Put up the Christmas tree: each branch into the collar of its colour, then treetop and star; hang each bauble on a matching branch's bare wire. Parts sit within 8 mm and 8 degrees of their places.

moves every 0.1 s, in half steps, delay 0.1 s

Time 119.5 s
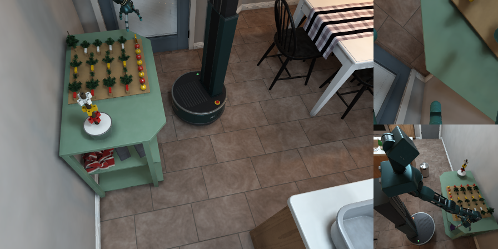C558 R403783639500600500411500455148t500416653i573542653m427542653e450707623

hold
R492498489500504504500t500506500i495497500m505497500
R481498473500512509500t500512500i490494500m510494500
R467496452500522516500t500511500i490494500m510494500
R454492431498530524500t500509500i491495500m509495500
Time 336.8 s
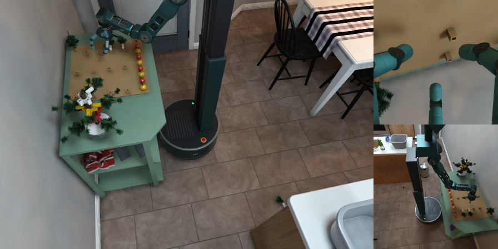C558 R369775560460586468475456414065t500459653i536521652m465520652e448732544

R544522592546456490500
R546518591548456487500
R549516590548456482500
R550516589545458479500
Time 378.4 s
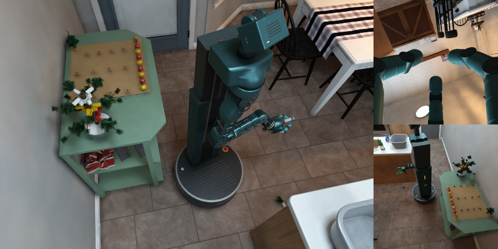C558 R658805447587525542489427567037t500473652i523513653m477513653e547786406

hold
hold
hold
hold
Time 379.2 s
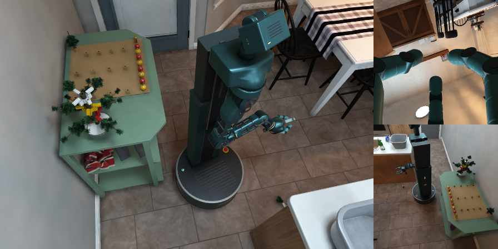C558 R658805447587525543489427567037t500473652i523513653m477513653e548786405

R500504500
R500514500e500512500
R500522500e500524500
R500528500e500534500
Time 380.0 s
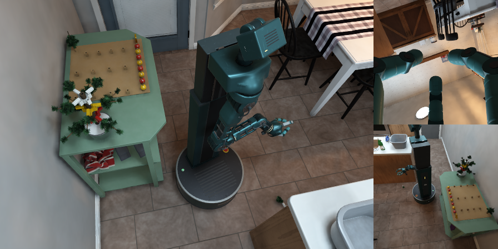C558 R658814447587525543489427567037t500473652i523513653m477513653e548795405

R500544500e500540500
R500542500e500540500
R500540500e500540500
R500538500e500540500
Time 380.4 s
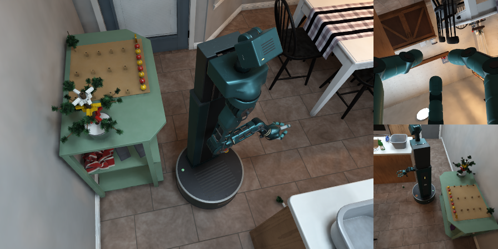C558 R658824447587525543488427567037t500473652i523513653m477513653e548804405

R500538500e500540500
R500538500e500540500
R500538500e500540500
R500540500e500540500
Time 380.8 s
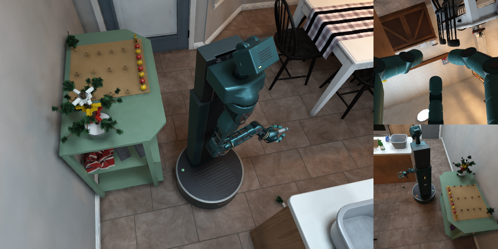C558 R658833447587525543488427567037t500473652i523513653m477513653e548813405

R500540500e500540500
R500538500e500540500
R500540500e500540500
R500540500e500540500
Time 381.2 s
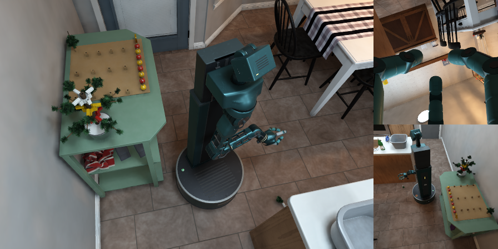C558 R658842447587525543488427567037t500473652i523513653m477513653e548821405

R500540500e500540500
R500540500e500540500
R500540500e500540500
R498540499e500540500
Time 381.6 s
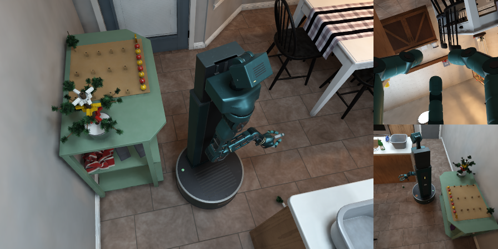C558 R658851447587525543488427567037t500473652i523513653m477513653e548830405

R498540499e500540500
R500540500e500540500
R500538500e500540500
R500540500e500540500
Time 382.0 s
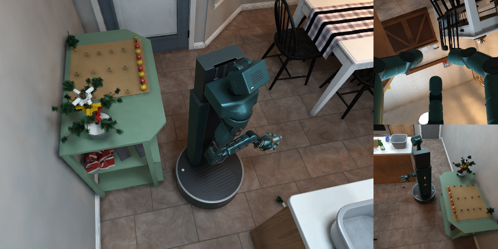C558 R658860447587525543489427567037t500473652i523513653m477513653e547839405

R500540500e500540500
R500538500e500540500
R500540500e500540500
R500540500e500540500
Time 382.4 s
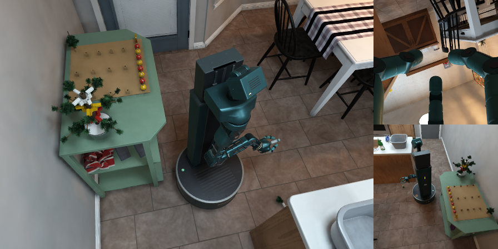C558 R658868447587525543488427567037t500473652i523513653m477513653e547848405

R500536500e502540501
R500528500e502542501
R500520500e502532501
R500512500e502518501
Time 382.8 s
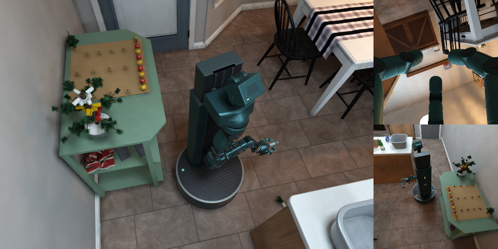C558 R658876447587525543489427567037t500473652i523513653m477513653e548857405

hold
hold
hold
R500506500
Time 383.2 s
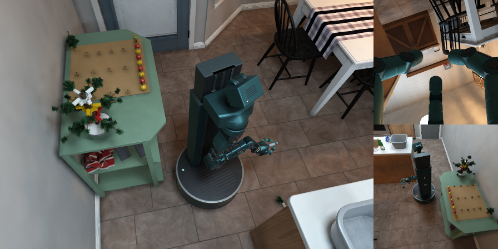C558 R658877447587525543489427567037t500473652i523513653m477513653e548859405

R500512500e500510500
R500522500e500522500
R500532500e500534500
R500540500e500540500
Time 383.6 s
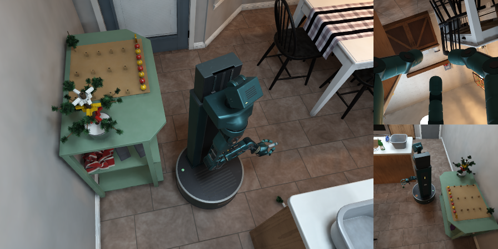C558 R658881447587525543489427567037t500473652i523513653m477513653e548861405

R500548500e500542500
R500552500e498542499
R500548500e500542500
R500544500e500542500
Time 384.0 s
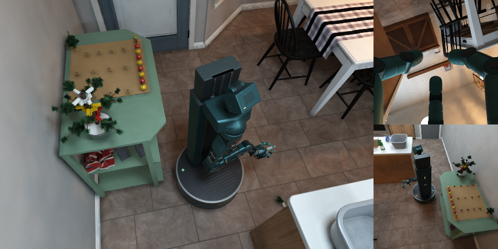C558 R658892447587525543488427567037t500473652i523513653m477513653e548870405

R500542500e500542500
R500542500e500542500
R500542500e500542500
R500540500e500542500
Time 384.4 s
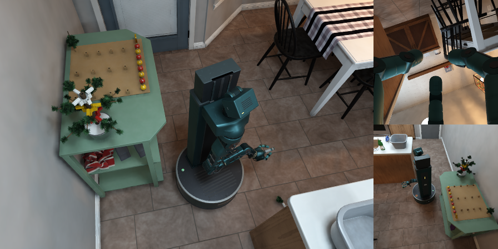C558 R658901447587525543488427567037t500473652i523513653m477513653e548879405

R500540500e500542500
R500542500e500542500
R500542500e500542500
R500540500e500542500
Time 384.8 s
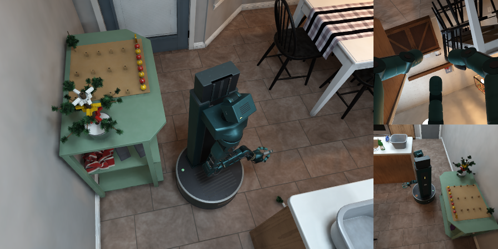C558 R658910447587525543488427567037t500473652i523513653m477513653e548889405

R500542500e500542500
R500544500e500542500
R500542500e500542500
R500540500e500542500
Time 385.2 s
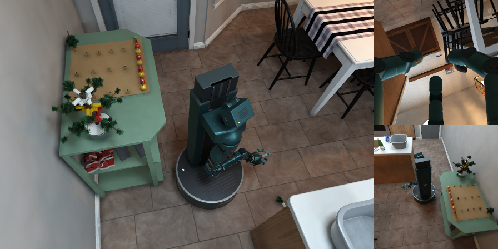C558 R658920447587525543488427567037t500473652i523513653m477513653e548898405

R500540500e500542500
R500538500e500542500
R500530500e502542501
R500518500e502530501
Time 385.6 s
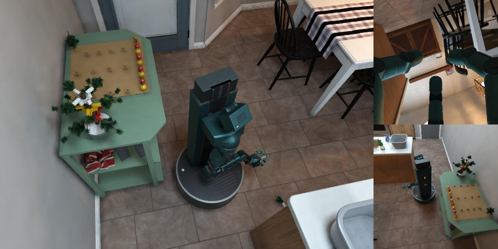C558 R658928447587525543489427567037t500473652i523513653m477513653e548907405

R500508500
hold
hold
hold
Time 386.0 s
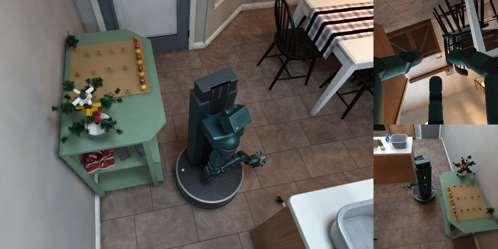C558 R658930447587525543489427567037t500473652i523513653m477513653e548911405

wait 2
R500508500e500508500
R500522500e500522500
R500530500e500532500
R500524500e500528500
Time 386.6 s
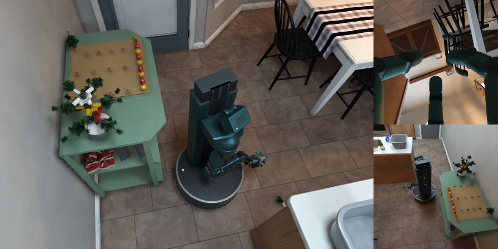C558 R658932447587525543489427567037t500473652i523513653m477513653e548913405

R500510500
hold
hold
hold
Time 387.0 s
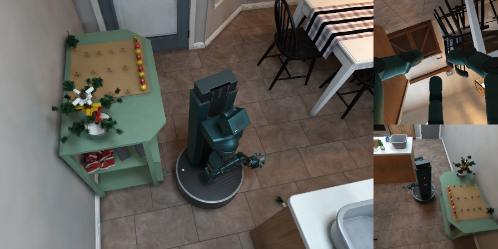C558 R658935447587525543488427567037t500473652i523513653m477513653e548917405

hold
B501500504
B506500516
B512500533
R500502500 B517501548
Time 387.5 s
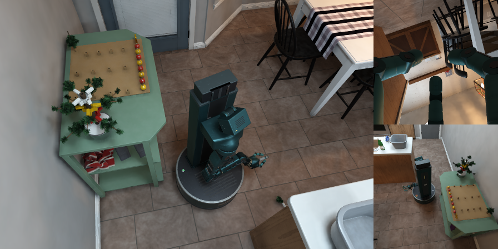C558 R658935448586525544487427567037t500473652i523513653m477513653e549917404

B520501559
B523501565
B524501566
R501500502 B522501563
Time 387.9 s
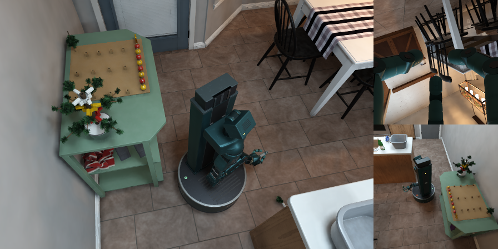C558 R658935458577525558476427564037t500473652i523513653m477513653e558917396

B519501556
B515501544
R499500498 B510500528
B504500511
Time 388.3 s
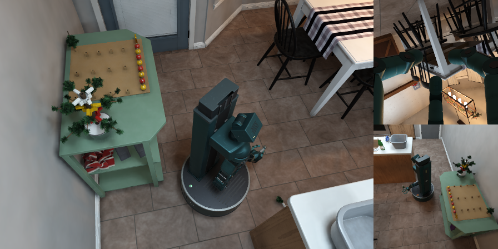C558 R657935468566525570466427559037t500473652i523513653m477513653e568917390

hold
hold
R522500499495502496500 B500500501
R546502497492504490500
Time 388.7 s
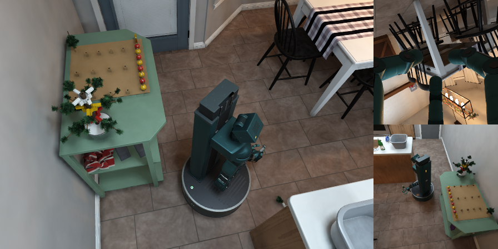C558 R657935469565525572464427558037t500473652i523513653m477513653e569917389

R570504493486504487500
R585508485481506486500
R594510471478508485500
R592516460475510489500
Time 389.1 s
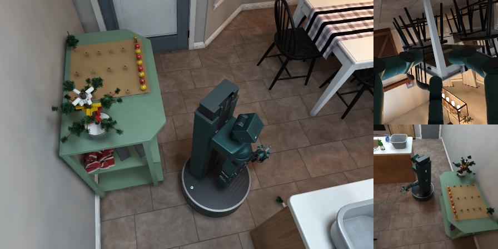C558 R671936467569526567460436566037t500473652i523513653m477513653e575918397

R587522451472510490500
R583528443470508491500
R572534435470508496500
R563538428470510499500
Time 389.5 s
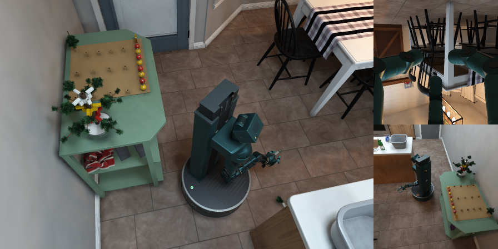C558 R690941457575533557460454579037t500473652i523513653m477513653e584918404

R553542423469508501500
R545544420471506505500
R535548419472508507500
R525552417471508509500
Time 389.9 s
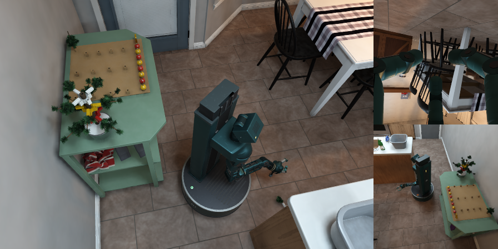C558 R703951440577545545464473589037t500473652i523513653m477513653e590918406

R517552415471506509500
R507554414472504511500
R499556416474504515500
R493558417475504516500
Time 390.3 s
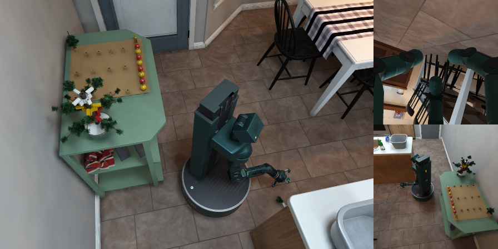C558 R707963421575559530469491595037t500473652i523513653m477513653e594917405

R484558417477502517500
R478558419477502517500
R472558421478502519500
R465558425481502520500
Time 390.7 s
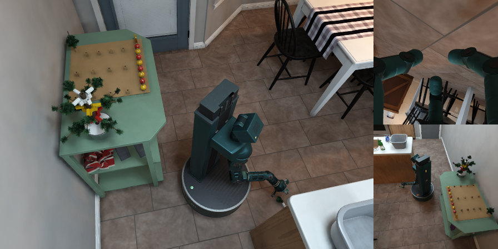C558 R703976402567572518471504595037t500473652i523513653m477513653e596917404

R462554432483502519500
R462550439485500518500
R468538454487500514500
R477524471491500509500
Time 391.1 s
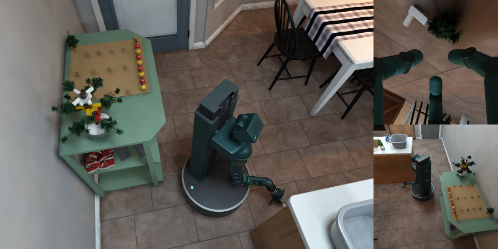C558 R695988387556583507470512595037t500473652i523513653m477513653e597917402

R488510486
R497502495499500503500
R500500500
hold
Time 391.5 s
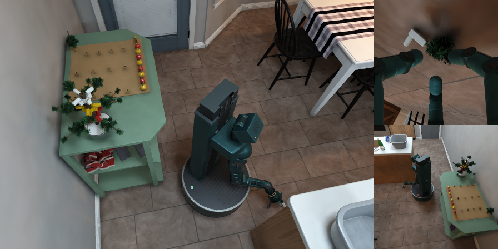C558 R692992383552585504469514594037t500473652i523513653m477513653e597917401

hold
R500504500506502499500
R502508499513504495500
R503510498517506493500
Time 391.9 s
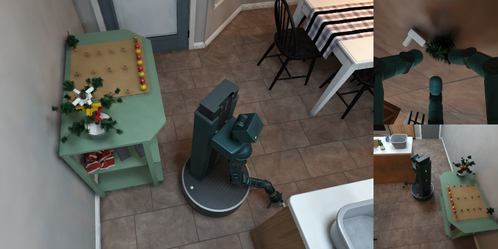C558 R692992383552585505469513594037t500473652i523513653m477513653e597917401

R503512496519506494500
R503512496521504493500
R502512499521504493500
R502512499519506494500
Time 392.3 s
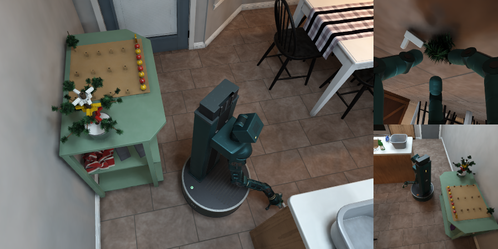C558 R693995382557581515473500596037t500473652i523513653m477513653e598917400

R503510496518506495500
R503510496518504495500
R503510498518504495500
R507512501511504496500
